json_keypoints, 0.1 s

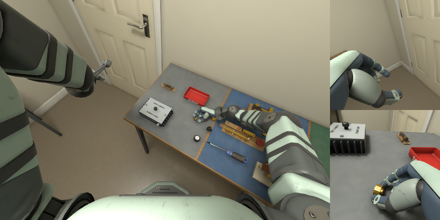R 517 -179 12, -32 60 -73, 88 47 1, 7, tips 13 28 104, 12 57 105, 6 37 56, -8 35 50. L 540 262 329, 53 -19 -83, -56 -81 -18, 18, tips 13 -18 105, 13 -61 106, 6 -37 62, -9 -34 55. Base. Head 0 58. Camera 124 -1 746, 53 0 -85, 0 -100 0
{"right": {"points": [554.8, -251.1, 99.8, 505.3, -185.0, 11.7, 528.7, -172.5, 11.9], "thumb": [12.5, 27.9, 104.2], "index": [12.4, 57.0, 105.3], "middle": [5.5, 37.1, 56.4], "ring": [-8.3, 34.9, 50.3]}, "left": {"points": [477.2, 284.2, 428.9, 529.8, 246.5, 326.0, 551.1, 277.1, 332.7], "thumb": [12.8, -18.3, 104.5], "index": [12.6, -60.6, 105.5], "middle": [5.5, -36.9, 61.9], "ring": [-8.5, -33.9, 55.3]}, "base": [0.0, 0.0, 0.000], "head": [0.001, 1.013]}

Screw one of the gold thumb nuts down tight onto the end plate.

{"right": {"points": [554.0, -250.9, 98.7, 503.7, -185.2, 10.6, 528.4, -172.1, 10.8], "thumb": [12.3, 27.3, 104.2], "index": [12.4, 58.0, 105.3], "middle": [5.5, 37.1, 56.1], "ring": [-8.3, 34.6, 49.7]}, "left": {"points": [477.3, 284.4, 428.9, 529.8, 246.6, 326.0, 551.2, 277.3, 332.8], "thumb": [12.6, -18.5, 104.7], "index": [12.3, -61.1, 105.4], "middle": [5.5, -37.0, 62.1], "ring": [-8.5, -33.9, 55.4]}, "head": [-0.002, 1.011]}
